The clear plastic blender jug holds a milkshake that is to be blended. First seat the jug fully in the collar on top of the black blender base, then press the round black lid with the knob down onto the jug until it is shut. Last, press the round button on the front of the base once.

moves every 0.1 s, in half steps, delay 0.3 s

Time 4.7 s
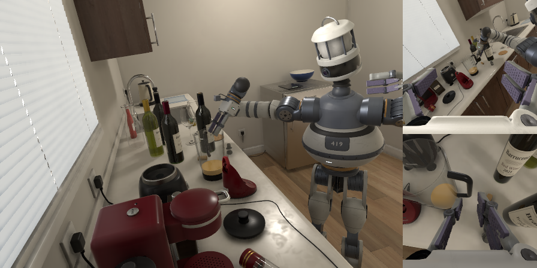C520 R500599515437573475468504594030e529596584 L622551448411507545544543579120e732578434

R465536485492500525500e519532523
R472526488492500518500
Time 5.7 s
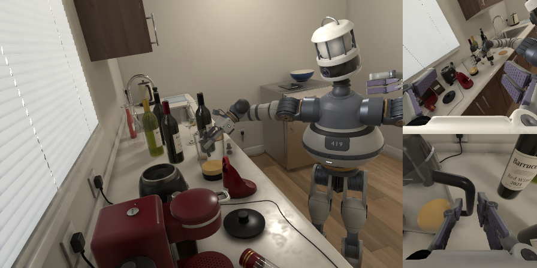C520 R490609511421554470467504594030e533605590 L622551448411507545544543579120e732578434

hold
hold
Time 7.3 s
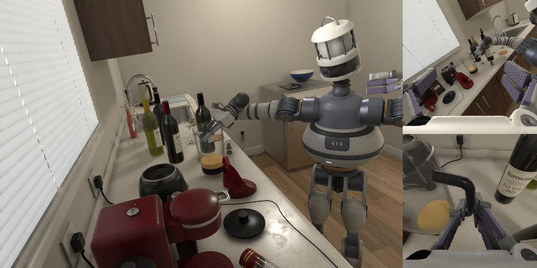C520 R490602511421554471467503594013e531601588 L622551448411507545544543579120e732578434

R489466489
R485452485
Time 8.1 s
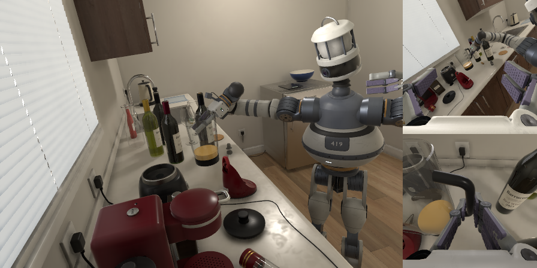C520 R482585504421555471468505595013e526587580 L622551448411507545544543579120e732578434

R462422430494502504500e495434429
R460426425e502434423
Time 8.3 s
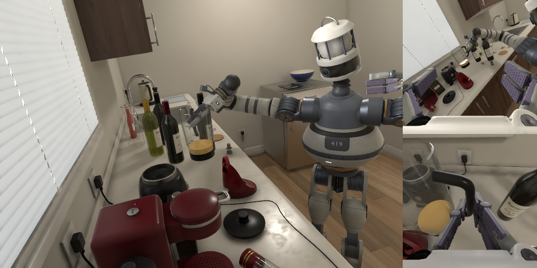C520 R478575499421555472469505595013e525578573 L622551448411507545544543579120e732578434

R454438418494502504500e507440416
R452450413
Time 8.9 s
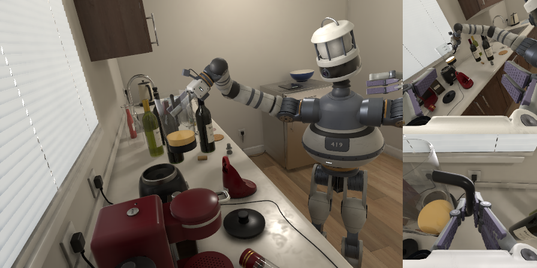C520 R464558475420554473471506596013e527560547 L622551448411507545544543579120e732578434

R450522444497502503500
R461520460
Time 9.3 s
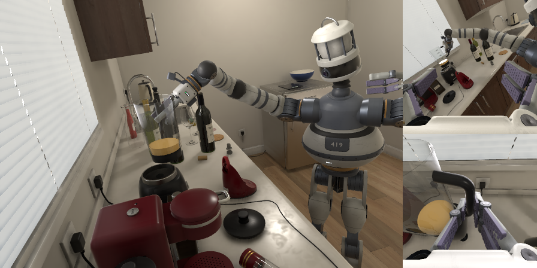C520 R453560460420553474473506596013e531559527 L621551448411507545544543579120e732578434

R492504494
hold
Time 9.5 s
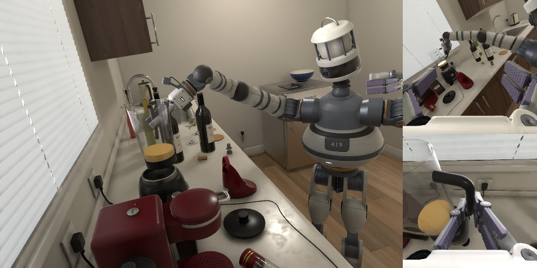C520 R450562457419553474473506596013e533560521 L622551448411507545544543579120e732578434

hold
hold
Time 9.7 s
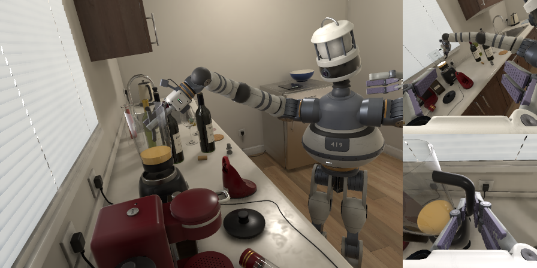C520 R449562456419553474473506596013e533560519 L622551448411507545544543579120e732578434

R498506499496500500500
R498516499
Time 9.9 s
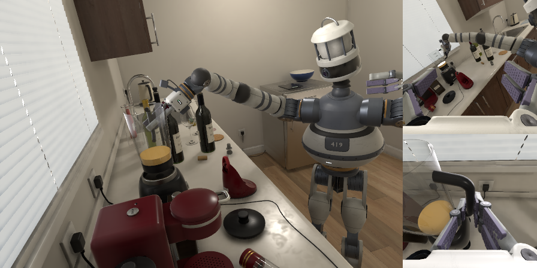C520 R449563456419553474473505596013e533560520 L622551448411507545544543579120e732578434

R498524499496500500500
R500524500
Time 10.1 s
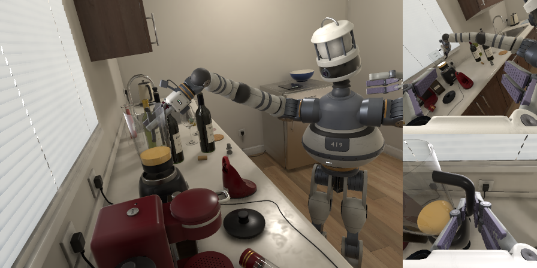C520 R448563456419552474473506596013e533561520 L622551448411507545544543579120e732578434

R502524501e485516515
R502522501
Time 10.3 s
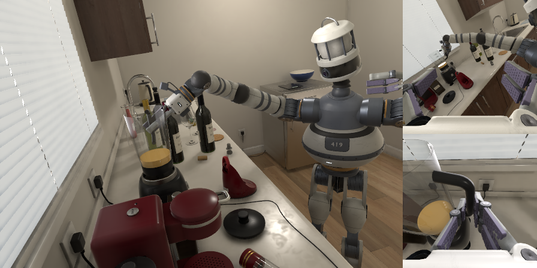C520 R448566456419552474473506596013e531562522 L621551448411507545544543579120e732578434

R500520500
R500520500
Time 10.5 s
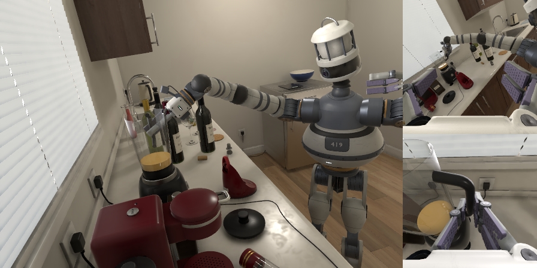C520 R448569456419552474473506596013e530563523 L622551448411507545544543579120e732578434

R500508500
R502502501
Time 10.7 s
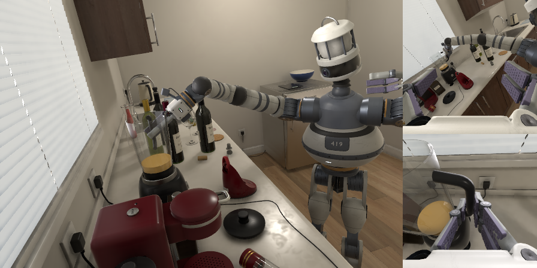C520 R448571456419552474473506596013e529564524 L622551448411507546544543579120e732578434

R502502501
hold
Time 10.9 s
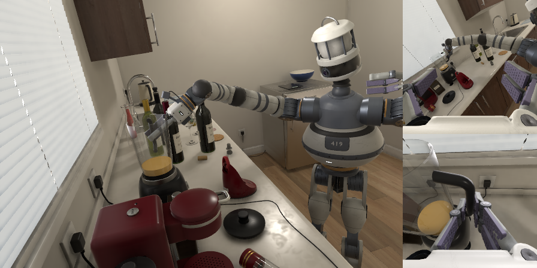C520 R448572456419551473473507596013e528565525 L622551448411507545544543579120e732578434

hold
R501500498
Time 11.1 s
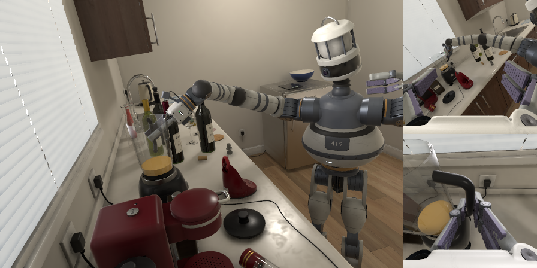C520 R448572456418551473473507596013e528565525 L622551448411507545544543579120e732578434

R501500498503500499518
hold
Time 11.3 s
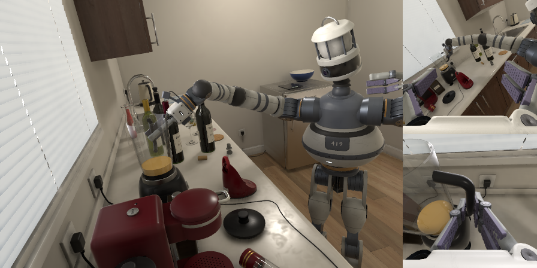C520 R448572456418551473473507596013e528565526 L622552448411507545544543579120e732578434

hold
R499500502
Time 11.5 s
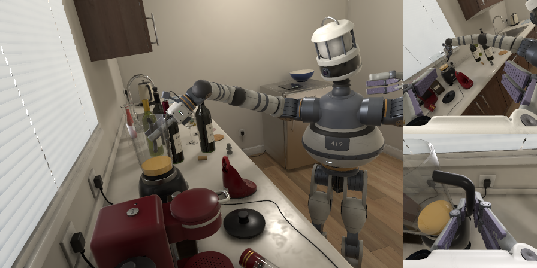C520 R448572456418552474473506596013e529565525 L622552448411507545544543579120e732578434

hold
hold
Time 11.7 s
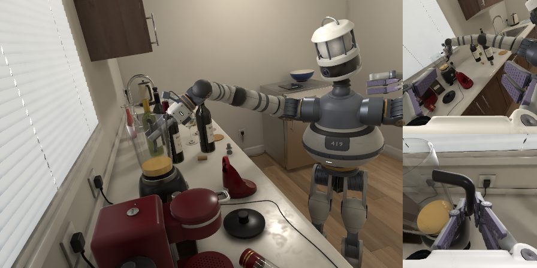C520 R448572456419552474473506596030e529565524 L622552448411507545544543579120e732578434

hold
hold
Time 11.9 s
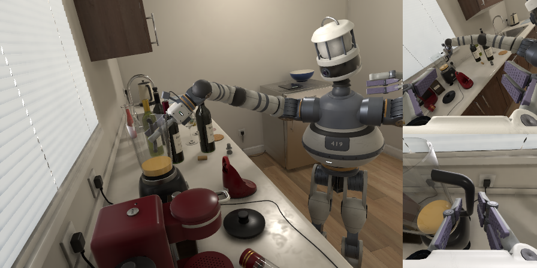C520 R448572456419552474473506596031e529565525 L622551448411507545544543579120e732578434

R511496505
R527492509
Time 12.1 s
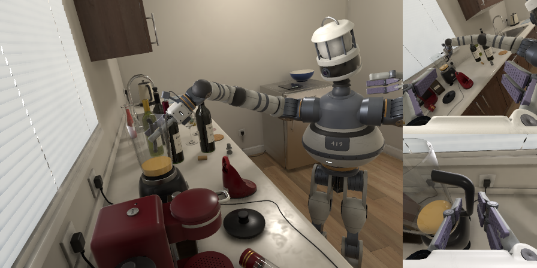C520 R448572456419552474473506596031e529565525 L622551448411507545544543579120e732578434

R552484515
R574482516500500500507
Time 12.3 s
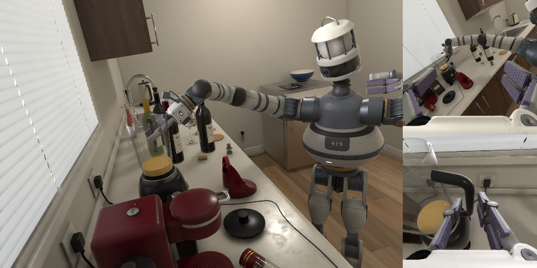C520 R449572456419552474473506596031e529564525 L622551448411507545544543579120e732578434

R589496490500498500500e499488528
R589514457499498502514e505494493
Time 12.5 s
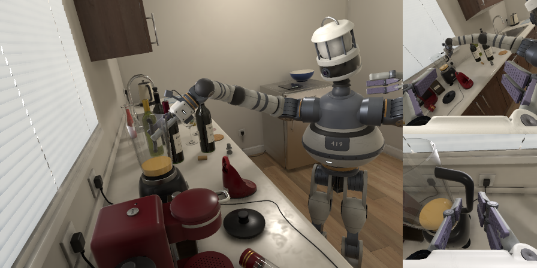C520 R453570457418552474473506596031e528563530 L622551448411507546544543579120e732578434

R586528430499498502500e511498463
R581530421498498504512e515498448
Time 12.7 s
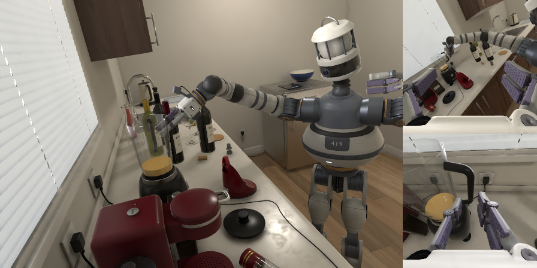C520 R462569457418551473472506596031e528562534 L622551448411507546544543579120e732578434

R577532415498496506500e519500439
R572534415497494507507e521502439
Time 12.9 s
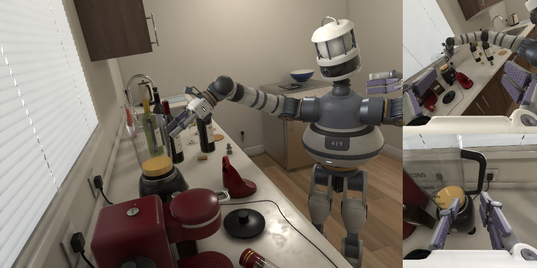C520 R470572451418550472472506596045e528561531 L622551448411507546544543579120e732578434

R570538415498492510500e524506438
R570542415497490512508e524512437
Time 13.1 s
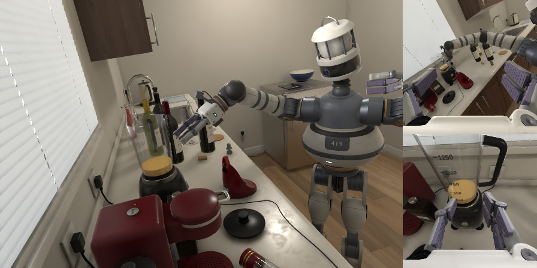C520 R478575442417548471471507595052e530562525 L622552448411507545544543579120e732578434

R572546417496490514500e525516439
R571552424496490516503e526522444
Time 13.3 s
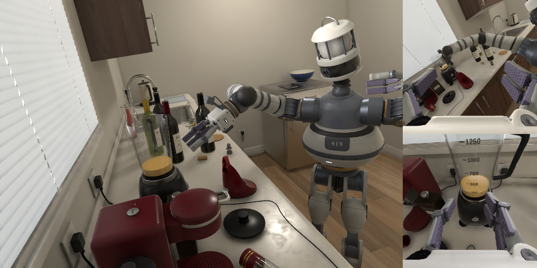C520 R485579434416545469468506595059e533562519 L622551448411507545544543579120e732578434

R572564431495488517500e522528448
R570566442493486521500e519530456
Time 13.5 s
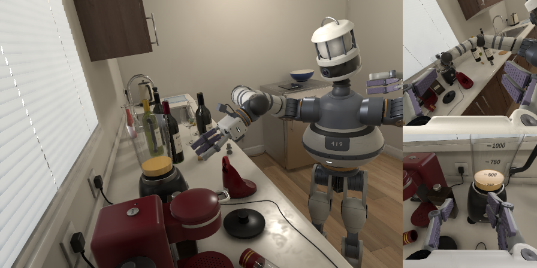C520 R492583425415540466465506594067e535563512 L622551448411507545544543579120e732578434

R571580456495484522500e514536462
R570580468493484523500
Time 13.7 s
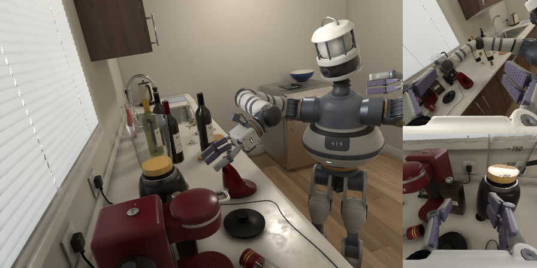C520 R499589418414534462461505592070e538566506 L622551448411507545544543579120e732578434

R565582484493484521500e519520471
R557578493494484519500e528504470
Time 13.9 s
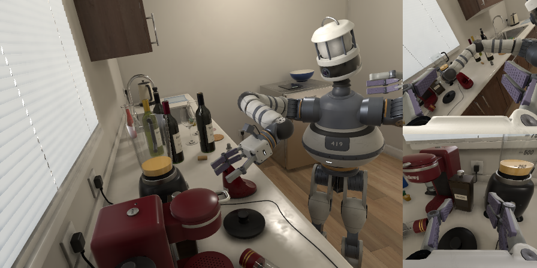C520 R507597413414527457456503590070e539570502 L622551448411507545544543579120e732578434

R539558501496488514500e530492476
R523536503499494508500e525490482
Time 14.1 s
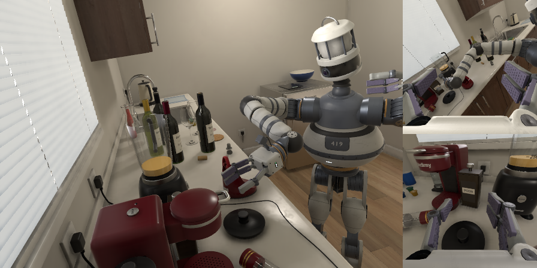C520 R513605411415519452451502587070e541572499 L622551448411507545544543579120e732578434

R510518502e515494489
hold
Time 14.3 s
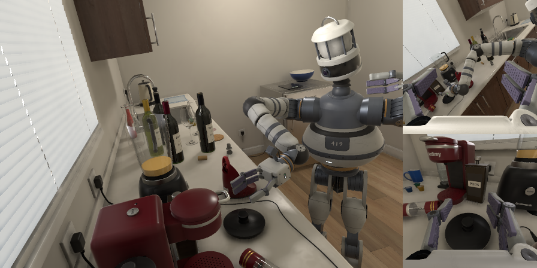C520 R518612411416513447447501585070e544572496 L622551448411507545544543579120e732578434

hold
hold
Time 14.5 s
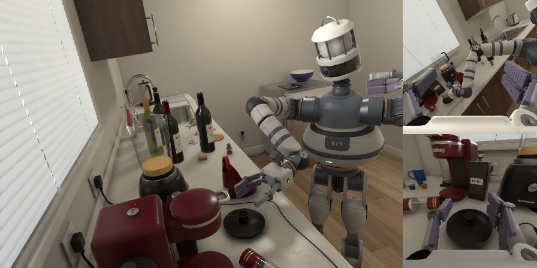C520 R519614411416512446446500584070e546571495 L622551448411507545544543579120e732578434

hold
R495512496e507498494
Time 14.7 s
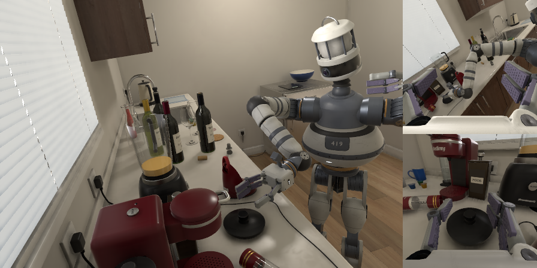C520 R519614411416512447446500584070e546571495 L622551448411507545544543579120e732578434

R490524494500500500496e514500486
R483538489e519510480
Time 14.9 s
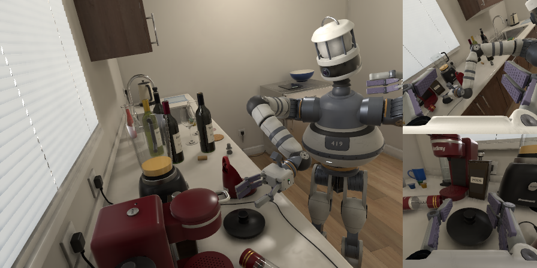C520 R519614411416512447446500584070e546571495 L622551448411507545544543579120e732578434

R478542486500500500490e517516479
R481540488e511520483
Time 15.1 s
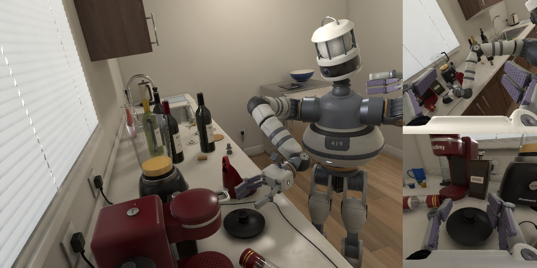C520 R518616410416512447446500584070e547571494 L622552448411507545544543579120e732578434

R486532492
R493514495
